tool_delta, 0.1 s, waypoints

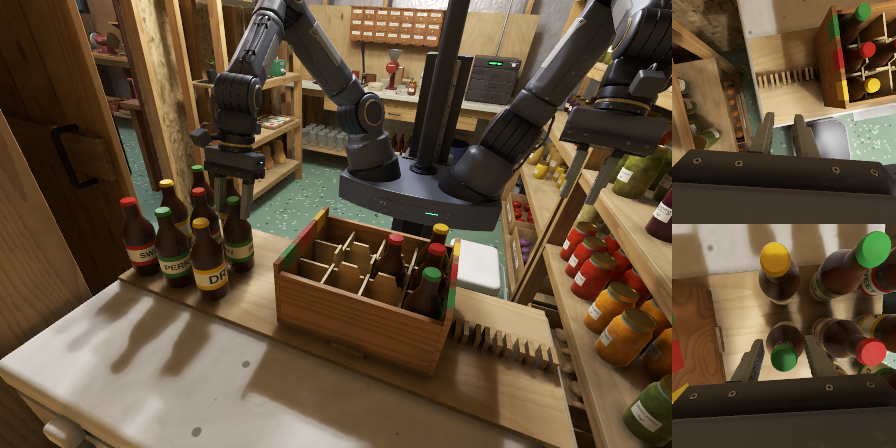R -195 335 570, -9 97 -24, -93 0 37, 49. L 392 205 446, -21 94 -27, -80 0 60, 23. Base. Camera 500, 3 53 85, 100 -5 0

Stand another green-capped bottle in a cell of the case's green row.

R500500501500500499460 L501499500500500500500 B500500500
